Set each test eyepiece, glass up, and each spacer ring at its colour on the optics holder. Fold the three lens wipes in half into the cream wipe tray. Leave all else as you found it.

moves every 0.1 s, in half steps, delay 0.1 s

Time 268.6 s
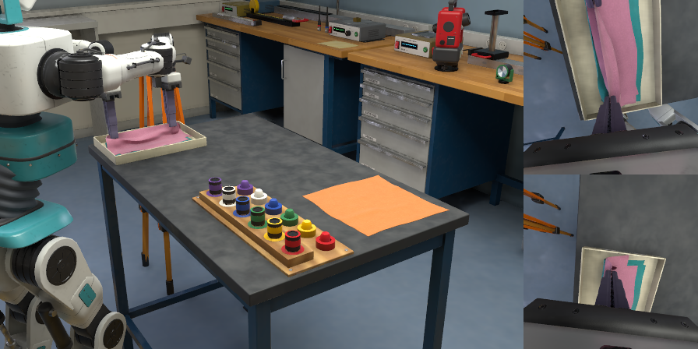C523 R424654726506599489553488416003e423584659 L382654699507599490553488416003e303584717

R492512513499500498500 L493512511497500499500
R497510509499500498500 L496508506
L497504503
hold
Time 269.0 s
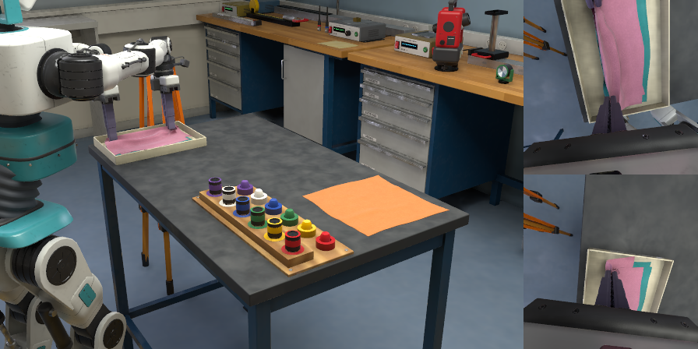C523 R422656728507599488553486416003e413584661 L380656701507599488553486416003e301585717

hold
hold
R500500500499500498507 L500500500500500500507
hold
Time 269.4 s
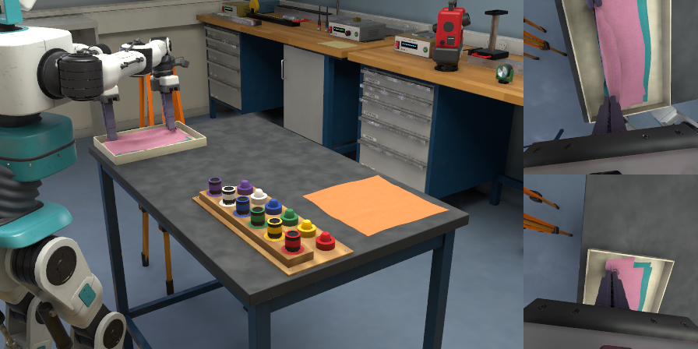C523 R423656728507599488553486416003e413584661 L380656702507599489553486416003e301585717

R500500500500500500500
hold
hold
hold
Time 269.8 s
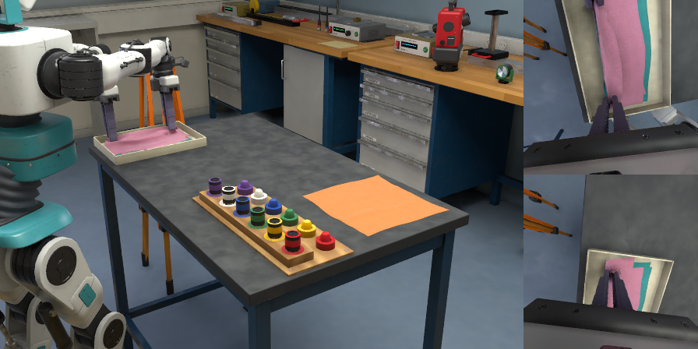C523 R423656728507599488553486416010e413584661 L380656702507599489553486416009e301585717

R500504500 L500502500
R500506500500500500495 L500506500500500500495
R500504500500500500495 L499506498500500500495
R498502501500500500495 L500502500500500500495
L500500500
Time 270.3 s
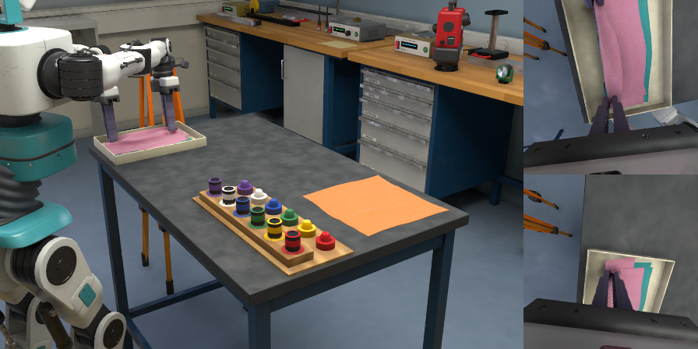C523 R423657728507599488553486416003e412584661 L380657701508599489553486416003e301585717

hold
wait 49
R504496499 L501496497
R504490494503500501500 L504490494
R507482489 L507482489503500501500
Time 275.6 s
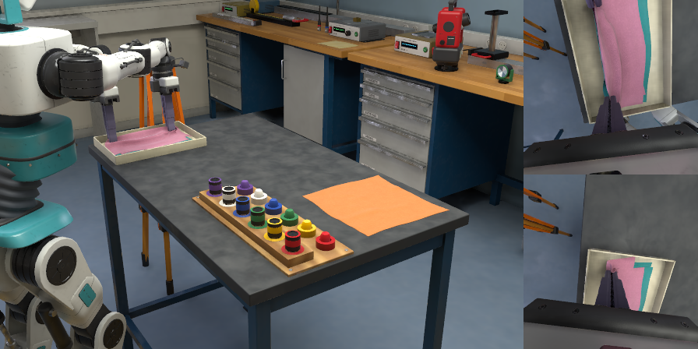C523 R423657728507599488553486416003e418584660 L380657701508599489553486416003e301585717

R510476484503500501500 L510476486
R510472484503500503500 L510472484503500503500
R511472482503500503500 L510472484503500503500
R511470482505500503500 L511472482503500503500
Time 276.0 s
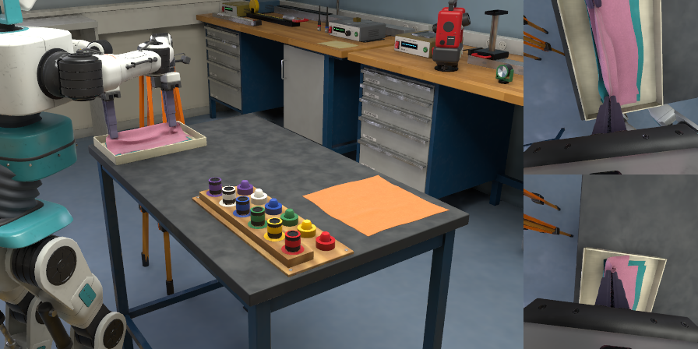C523 R425651725506599491553489416003e431582656 L382651698506599491553489416003e305581717

R511470482505500503500 L511472482503500503500
R511472482506500504500 L511470482503500503500
R511472482506500504500 L511472482505500503500
R511472482505500503500 L511472482506500504500
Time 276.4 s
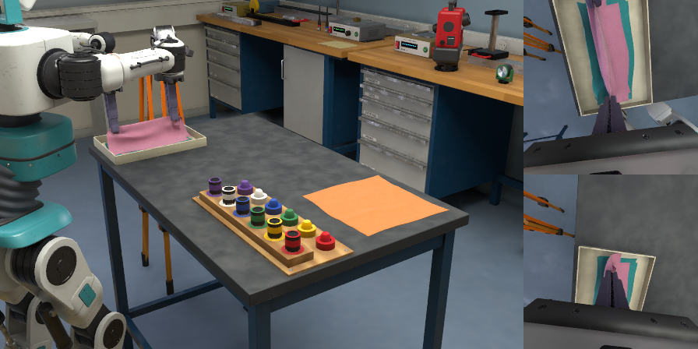C523 R427645721503600495553494415003e441580650 L385645694504600495553493415003e310577716

R511472482506500504500 L510470480506500504500
R511472482506500504500 L511472482505500503500
R513474481505500503500 L513472481503500503500
R513474481 L512474479
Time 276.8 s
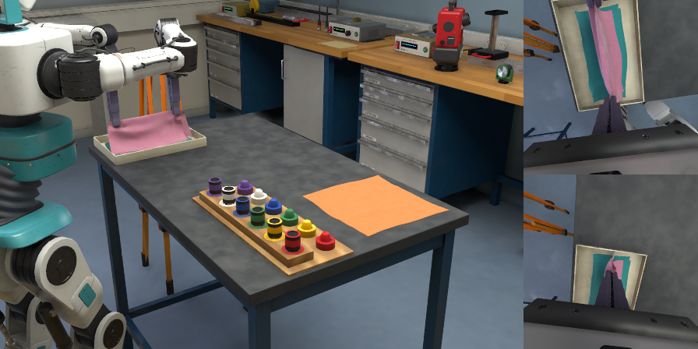C523 R430639717501600499553499415003e449578644 L387639690501600499553498415003e316573714

R512474479 L512474479501500502500
R512476479500500500500 L512476479
R514476479 L514476479
R515478476 L514476477
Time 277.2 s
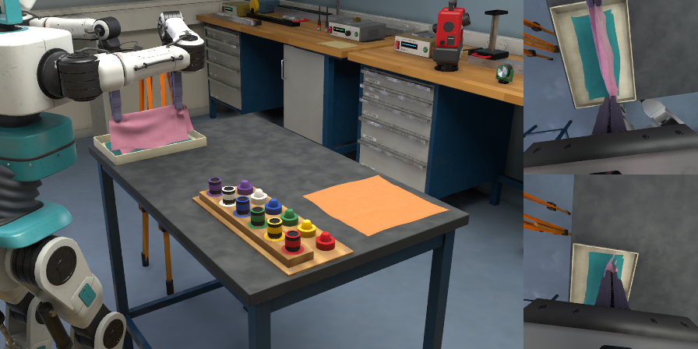C523 R433633712500600500553500415003e453576640 L390633685500600499553499415003e320570712

R514478477 L514478477
R514478479 L514480479
R512480479 L512482479
R510486484 L509486482
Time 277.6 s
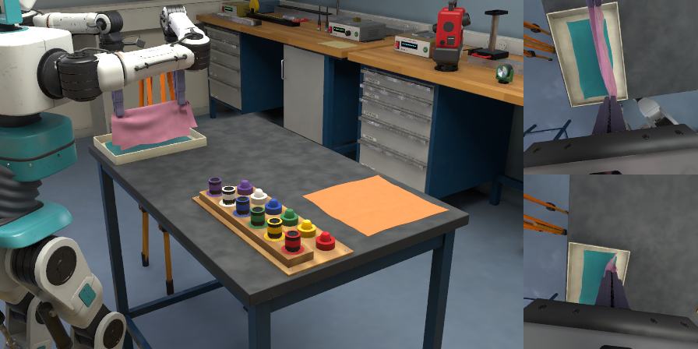C523 R436628707500600500553500415003e457574636 L393628681500600499553499415003e325567709

R507492489 L507490489
hold
hold
R500500500 L500500500
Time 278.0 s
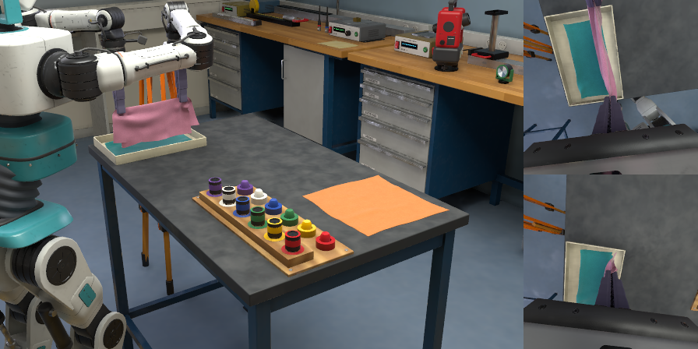C523 R437626705500600500553500415003e458574635 L395626678500600499553499415003e326566709

hold
hold
hold
hold
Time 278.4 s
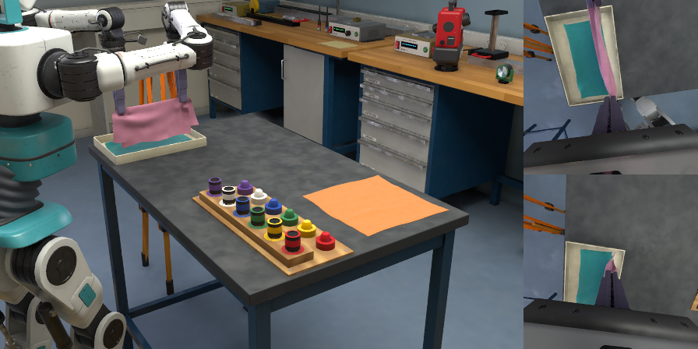C523 R437626705500600500553500415003e458574635 L395626678500600499553499415003e326566709

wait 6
R503504495 L503502495
R505506490 L505506490
R510510484 L510510484
R512514484 L512514484
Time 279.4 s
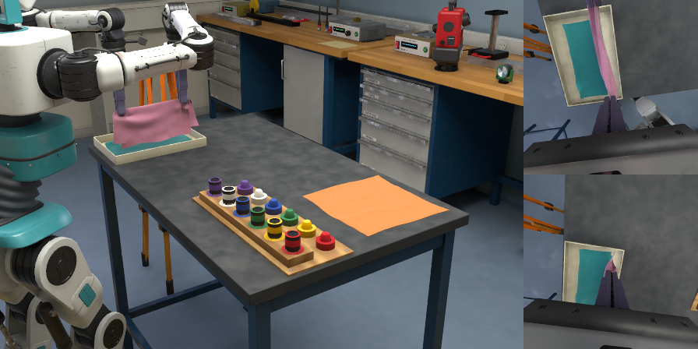C523 R438627704500600500553500415003e460575633 L395627677500600499553499415003e328567708

R508518487 L508516487
R504518492 L503518491
R500518500 L498518501
R494520508 L494518508
